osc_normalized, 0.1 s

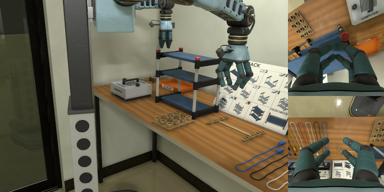R 403 -360 1061, 0 0 -100, -36 93 0, 32, tips 19 -24 131, 19 24 131, -19 24 131, -19 -24 131. L 354 250 1114, 0 0 -100, 4 100 0, 0, tips 19 9 129, 19 -4 129, -19 -7 130, -19 6 130. Base. Camera -92 -1131 1297, 22 92 -31, 97 -23 1

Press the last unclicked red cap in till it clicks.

[0.001, -0.003, -0.001, 0.000, 0.000, 0.000, 0.43, 0.000, 0.000, 0.000, 0.000, 0.000, 0.000, 0.000, 0.000, 0.000, 0.000, 0.000, 0.000, 0.060, -0.161, 0.002, 0.003, -0.002, -0.022, 1.00, 0.003, -0.006, -0.005, 0.000, 0.008, -0.005, 0.000, 0.007, -0.006, 0.000, -0.009, -0.006, 0.000, 0.000, 0.000]
